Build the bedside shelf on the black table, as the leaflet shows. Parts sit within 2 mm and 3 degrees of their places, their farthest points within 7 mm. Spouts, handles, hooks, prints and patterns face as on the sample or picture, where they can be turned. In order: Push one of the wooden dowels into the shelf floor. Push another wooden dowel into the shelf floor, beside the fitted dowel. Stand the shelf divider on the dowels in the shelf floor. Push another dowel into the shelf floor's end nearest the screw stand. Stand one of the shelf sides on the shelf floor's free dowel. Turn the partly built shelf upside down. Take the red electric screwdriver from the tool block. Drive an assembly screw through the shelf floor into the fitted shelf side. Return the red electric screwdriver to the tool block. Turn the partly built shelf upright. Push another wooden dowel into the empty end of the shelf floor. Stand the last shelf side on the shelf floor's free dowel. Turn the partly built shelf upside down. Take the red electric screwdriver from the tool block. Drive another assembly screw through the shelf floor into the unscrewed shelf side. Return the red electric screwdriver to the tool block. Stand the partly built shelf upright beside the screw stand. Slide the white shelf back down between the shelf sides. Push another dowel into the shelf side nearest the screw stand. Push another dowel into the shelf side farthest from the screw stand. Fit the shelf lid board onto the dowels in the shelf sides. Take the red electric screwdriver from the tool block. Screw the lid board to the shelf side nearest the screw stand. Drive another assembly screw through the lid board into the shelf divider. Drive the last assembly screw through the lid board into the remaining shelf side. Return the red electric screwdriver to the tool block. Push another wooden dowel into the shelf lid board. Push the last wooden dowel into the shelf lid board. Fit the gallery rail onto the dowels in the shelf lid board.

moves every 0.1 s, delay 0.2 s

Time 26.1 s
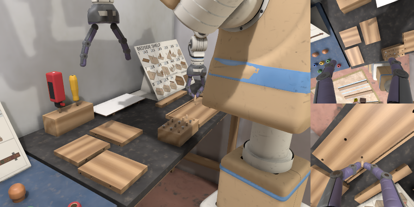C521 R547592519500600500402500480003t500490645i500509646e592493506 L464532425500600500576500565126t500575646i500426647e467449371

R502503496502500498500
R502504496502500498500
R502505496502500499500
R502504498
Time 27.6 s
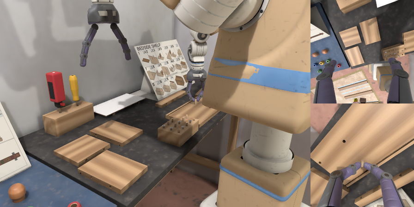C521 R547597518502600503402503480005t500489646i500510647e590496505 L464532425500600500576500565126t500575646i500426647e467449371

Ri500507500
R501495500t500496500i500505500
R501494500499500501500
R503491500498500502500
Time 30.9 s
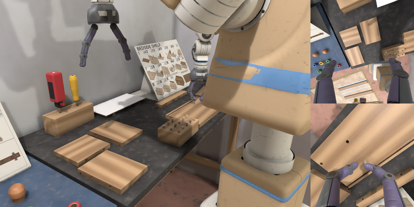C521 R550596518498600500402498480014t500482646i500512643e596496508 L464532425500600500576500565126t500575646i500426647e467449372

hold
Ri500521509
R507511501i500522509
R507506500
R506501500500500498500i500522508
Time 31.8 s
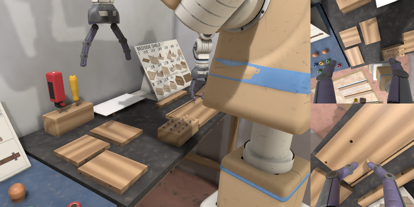C521 R551594518500600499403499477034t500482646i500532652e596493508 L464532426500600500576500565126t500575646i500426647e467449371

R488485463500473500500i500483495
R485486457500467500500i500486495
R483486452500463499500i500492497
R483486452500462499500e473486482
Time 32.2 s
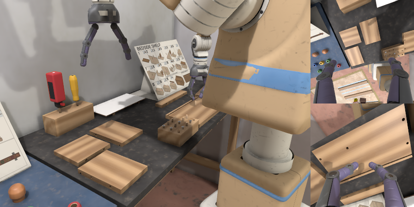C521 R546589503499600500418500443021t500483646i500520648e592488506 L464532425500600500576500565126t500575646i500426647e467449371

R483487451500462500500e473485480
R483487451499462500500
R483487452499463500500
R484489453500463500500
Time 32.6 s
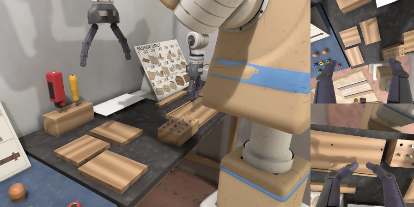C521 R537583481500600500467500406018t500483646i500517647e581482498 L464532425500600500576500565126t500575646i500426647e467449371

R485493458500466500500
R488496465499472500500
R491498473499480500500
R495500484500488500500
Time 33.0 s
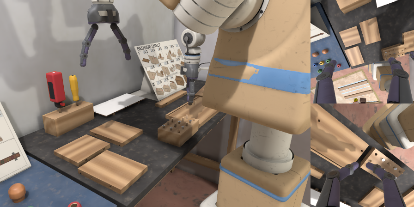C521 R532581466500600500508500400018t500483646i500517647e571479487 L464532425500600500576500565126t500575646i500426647e467449371

R499500492500494500500
R501500498
hold
R501499500500500501500
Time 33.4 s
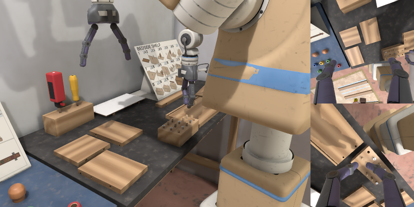C521 R530581461501600500520500402018t500483646i500517647e568479484 L464532425500600500576500565126t500575646i500426647e467449371

hold
hold
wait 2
R502499501
R503499501
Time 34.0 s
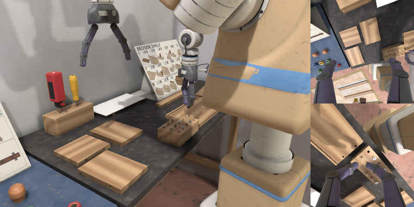C521 R530581461500600500520500402018t500483646i500517647e569479484 L464532425500600500576500565126t500575646i500426647e467449371

hold
R502499500
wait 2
R502503500
R502508500e497503497
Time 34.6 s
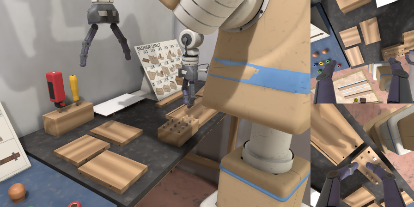C521 R530581462500600500520500402018t500483646i500517647e569479485 L464532425500600500576500565126t500575646i500426647e467449371

R502513499e496507497
R501516499
R502518500500501500500
R502517500
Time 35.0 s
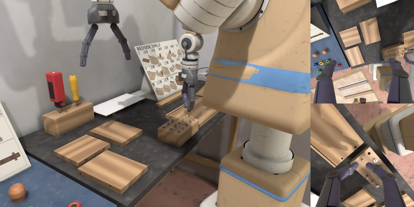C521 R530586461500600500520500402018t500483646i500517647e567482484 L464532425500600500576500565126t500575646i500426647e467449371

R502511500
R502506499t500504501i500495500
R501502499
R501501500t500504500i500495500
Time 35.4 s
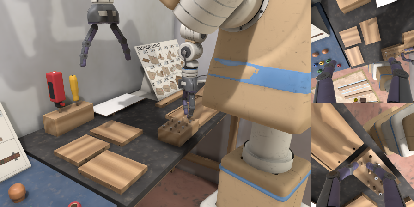C521 R531592461500600500519500402014t500484646i500515647e567487483 L464532425500600500576500565126t500575646i500426647e467449371

Rt500506500i500495500
Rt500506500i500495500
Rt500505500i500495500
Rt500501499i500498499
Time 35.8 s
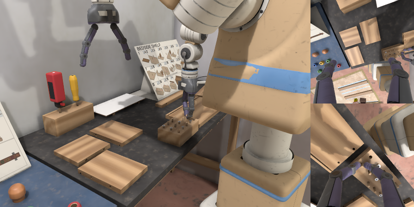C521 R530592461500600500519500402004t500490647i500510647e567487483 L464532425500600500576500565126t500575646i500426647e467449371

Rt500504498i500494497
Rt500507496i500490495
Rt500506498i500493497
Rt500504498i500495498
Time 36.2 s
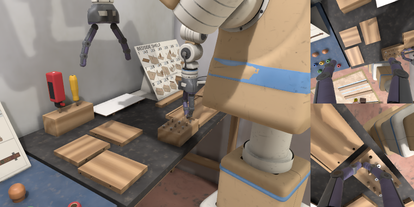C521 R531592462500600500519500402000t500493645i500506645e567487483 L464532425500600500576500565126t500575646i500426647e467449371

Rt500501500
hold
hold
Rt500502499i500497499
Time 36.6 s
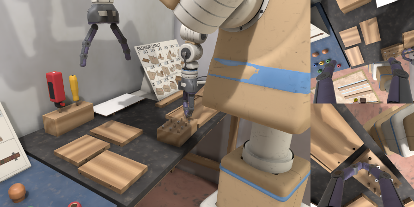C521 R530592461500600500519500402000t500493645i500505645e567487483 L464532425500600500576500565126t500575646i500426647e467449371

Rt500503499i500496499
Rt500504498i500494497
Rt500506498i500492497
Ri500492496
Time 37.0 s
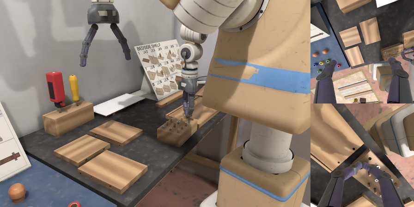C521 R530592461500600500519500402000t500493645i500506646e567487483 L464532425500600500576500565126t500575646i500426647e467449371

Rt500507497i500491496
R501496500t500504498i500494497
R501493500t500497499i500502499
R502488500t500490500i500510501
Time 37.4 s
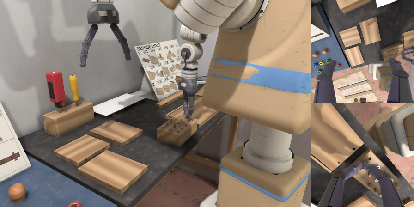C521 R530592461500600500519500402000t500494645i500506645e567487483 L464532425500600500576500565126t500575646i500426647e467449371

R502483499t500489501i500511502
R502481499t500492501i500509502
R501482500
R502486500i500501500
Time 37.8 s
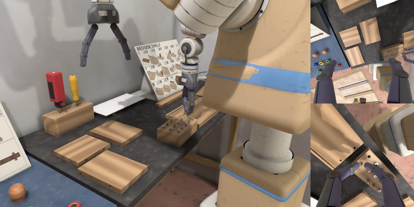C521 R530586461500600500519500402016t500483646i500515647e568482484 L464532425500600500576500565126t500575646i500426647e467449371

R501491500
R502496499t500501500
R502498500
hold
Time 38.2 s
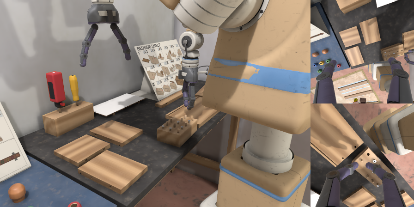C521 R530582461500600500519500402017t500482646i500516647e568480484 L464532425500600500576500565126t500575646i500426647e467449371

hold
R500497499500499500500
R499495499500498500500
R498495500500497500500
R497496500500497500500
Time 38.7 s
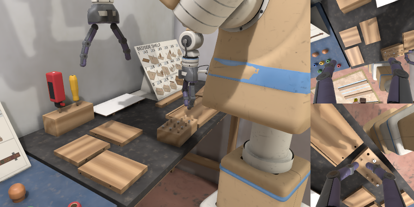C521 R530582461500600500521500402016t500483646i500516647e568479484 L464532425500600500576500565126t500575646i500426647e467449371

hold
hold
hold
R501503500
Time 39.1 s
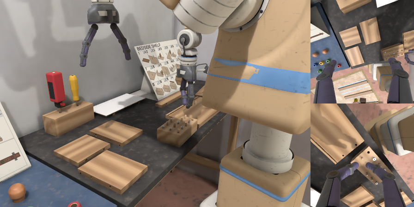C521 R529581461500600500523500403016t500483646i500516647e568479483 L464532425500600500576500565126t500575646i500426647e467449371

R500507500
R500513500500499500500
R499516499
R500518499500499501500
R500516500500499501500
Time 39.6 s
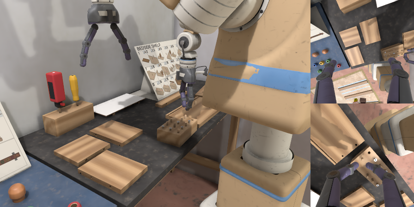C521 R528585461501600500524500403016t500483646i500516647e566483482 L464532425500600500576500565126t500575646i500426647e467449371

R501510500e499512501
R501506500t500505500i500494500e500511503
R501502500e500507503
R501501500t500505500
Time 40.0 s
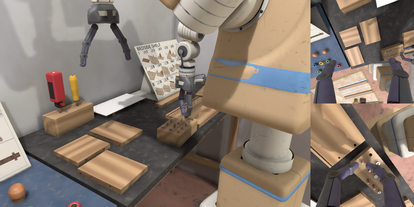C521 R528591461500600500525500403016t500483646i500516647e566488483 L464532425500600500576500565126t500575646i500426647e467449371

Rt500505500i500494500
Rt500505500i500494500
Rt500501500i500498499
Rt500503498i500493496
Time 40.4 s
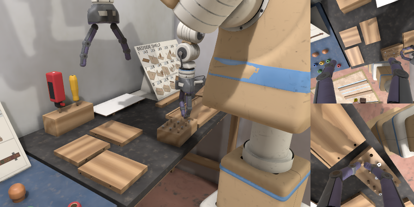C521 R528592461500600500525500403005t500490646i500510647e566489483 L464532425500600500576500565126t500575646i500426647e467449371

R502499500t500506497i500489494
Rt500507497i500489495
Rt500504499i500494498
Rt500501500i500498500
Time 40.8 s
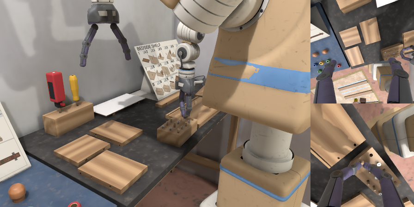C521 R528592461500600500525500403000t500492645i500506645e566489483 L464532425500600500576500565126t500575646i500426647e467449371

hold
hold
Rt500504498i500495498
Rt500505498i500493497
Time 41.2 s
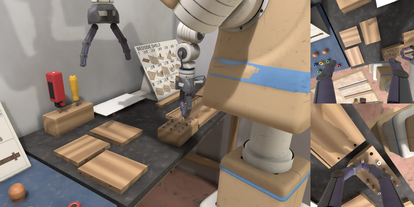C521 R528592461500600500525500403000t500492645i500506645e566489483 L464532425500600500576500565126t500575646i500426647e467449371

Rt500506498i500492497
Rt500506497i500491496
Rt500507497i500489495
Rt500503499i500495498
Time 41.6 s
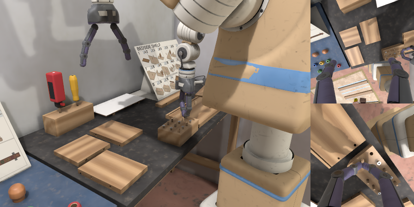C521 R528592461500600500525500403000t500493645i500505646e566489483 L464532425500600500576500565126t500575646i500426647e467449371

Rt500501499i500498499
Rt500501499
hold
hold
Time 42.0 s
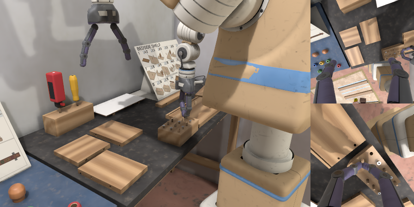C521 R528592461500600500525500403000t500492645i500506646e566489483 L464532425500600500576500565126t500575646i500426647e467449371

hold
hold
hold
hold
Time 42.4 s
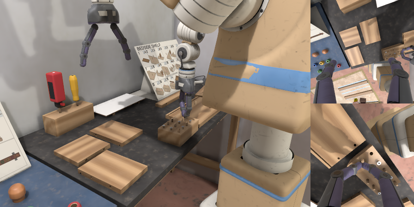C521 R528592461500600500525500403000t500492645i500506646e566489483 L464532425500600500576500565126t500575646i500426647e467449371

hold
hold
Ri500497499
hold
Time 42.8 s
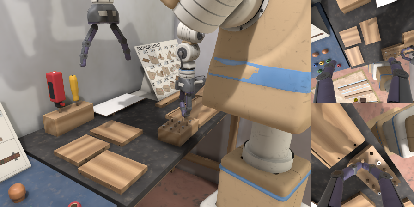C521 R528592461500600500525500403000t500492645i500506646e566489483 L464532425500600500576500565126t500575646i500426647e467449371

hold
R502495500t500501499i500498499
R502491500t500498500i500503500
R501486500t500493501i500509501
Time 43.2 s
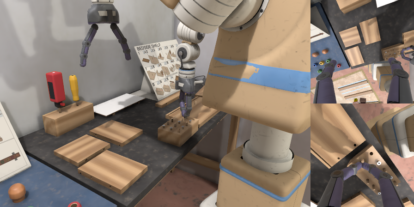C521 R528592461500600500525500403000t500492645i500506646e566489483 L464532425500600500576500565126t500575646i500426647e467449371

R501482499t500492501i500511501
R502481499
R502483500
R502488500
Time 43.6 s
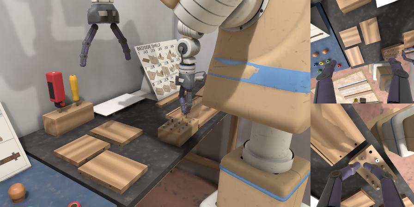C521 R528586461500600500525500403012t500485646i500514646e567484484 L464532425500600500576500565126t500575646i500426647e467449371

R501493500
hold
R502498500
hold
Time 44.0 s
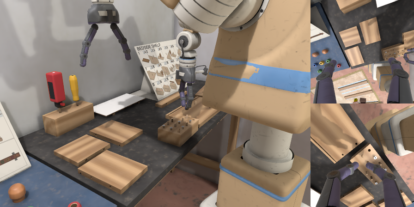C521 R528582461500600500525500403017t500483646i500517647e568482484 L464532425500600500576500565126t500575646i500426647e467449371

hold
R502497499500501500500
R503496498500502500500
R504496497500503500500
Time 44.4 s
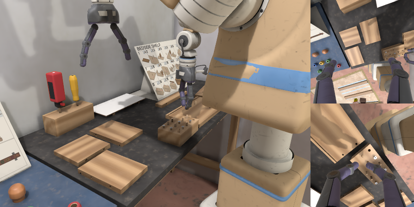C521 R528582461500600500524500403017t500483646i500517647e568482484 L464532425500600500576500565126t500575646i500426647e467449371

R504496497500503500500
R503497497500502500500
R503498498
hold
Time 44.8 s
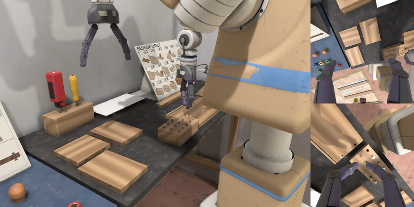C521 R529581460500600500521500402017t500483646i500517647e568481484 L464532425500600500576500565126t500575646i500426647e467449371

R502499500
hold
hold
R502503500
R502508500
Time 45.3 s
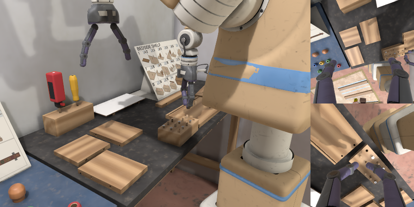C521 R529581460500600500521500402017t500483646i500517647e568481484 L464532425500600500576500565126t500575646i500426647e467449371

R502513500
R501516500
R501517500
R502516500
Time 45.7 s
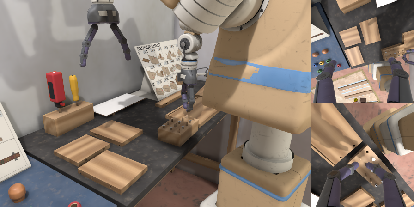C521 R529587460501600500521500402017t500483646i500517647e567485484 L464532425500600500576500565126t500575646i500426647e467449371

R502512500
R502506500t500506500i500495500
R501502500
R501501500t500506500i500495500
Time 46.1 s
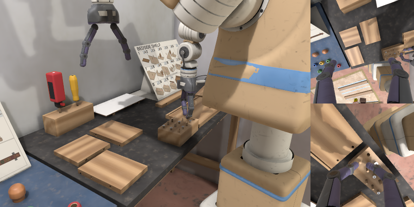C521 R529592460500600500521500402016t500484646i500516647e566489484 L464532425500600500576500565126t500575646i500426647e467449371

Rt500500499i500495500
Rt500499499i500495500
Ri500495500
Ri500495500
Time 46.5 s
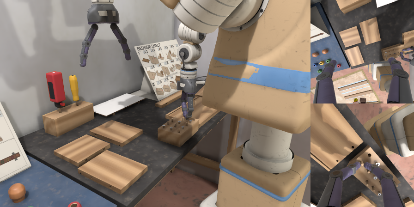C521 R529592460500600500521500402007t500487646i500510647e566490484 L464532425500600500576500565126t500575646i500426647e467449371

Rt500502500i500497499
Rt500505499i500494497
Ri500496497
Ri500495498
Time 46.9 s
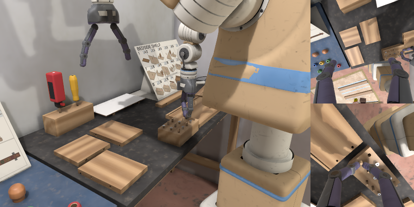C521 R529592460500600500521500402002t500487646i500506646e566490484 L464532425500600500576500565126t500575646i500426647e467449371

Rt500503499i500497499
hold
hold
hold
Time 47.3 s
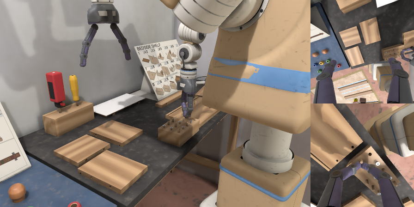C521 R529592460500600500521500402000t500491645i500503645e566490484 L464532425500600500576500565126t500575646i500426647e467449371

Rt500502499i500498499
hold
hold
hold
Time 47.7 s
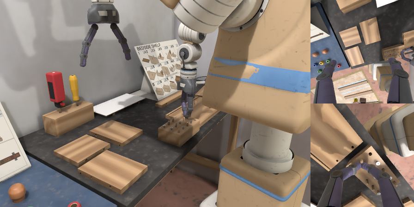C521 R529592460500600500521500402000t500491645i500504645e566490484 L464532425500600500576500565126t500575646i500426647e467449371

R501495500
R501491500t500501500i500499500
R502486499t500496501i500506501
R502483499t500493501i500511501
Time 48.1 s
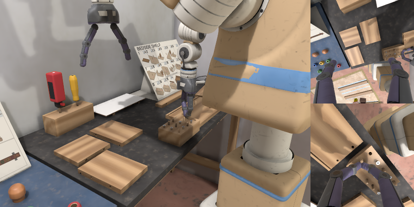C521 R529590460500600500521500402000t500491645i500504645e567489484 L464532425500600500576500565126t500575646i500426647e467449371

R502481500t500493501i500511501
R501483500e502486500
R501488500t500498500
R502493500i500502500
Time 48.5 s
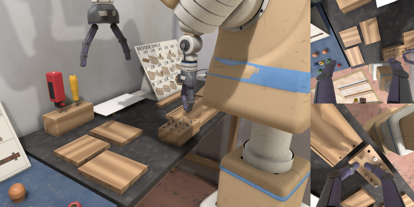C521 R529584460500600500521500402014t500484646i500514646e568483484 L464532425500600500576500565126t500575646i500426647e467449371

R502496500
hold
hold
R502497499500501500500
